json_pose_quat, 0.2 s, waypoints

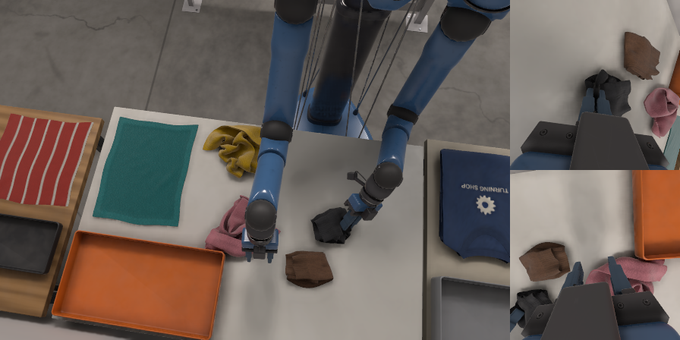R 708 -228 947, 34 3 -94, 8 -100 0, 48. L 567 29 869, 51 -31 -80, 22 -86 47, 8. Base. Camera 810 -212 2039, -31 -6 -95, -14 99 -1
{"right": {"position": [0.708, -0.228, 0.947], "rotation": [0.008, -0.984, -0.040, -0.175], "gripper": 0.048}, "left": {"position": [0.567, 0.029, 0.869], "rotation": [0.207, 0.934, 0.171, 0.237], "gripper": 0.008}, "base": [0.000, 0.000, 0.000]}

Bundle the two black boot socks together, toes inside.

{"right": {"position": [0.708, -0.228, 0.946]}, "left": {"position": [0.566, 0.030, 0.869], "rotation": [0.204, 0.934, 0.170, 0.238], "gripper": 0.006}}
